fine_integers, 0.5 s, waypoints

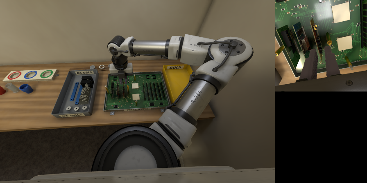R 649 62 940, 0 -1 -100, 2 -100 1, 16. Base. Head -2 54. Camera 243 -3 1410, 58 -2 -81, -4 -100 0
64896,6171,94022,31361,322,13,1556,0,0,0,-395,9507

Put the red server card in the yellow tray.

64991,7073,93159,31411,362,29,1556,40,-2,2,-355,9459
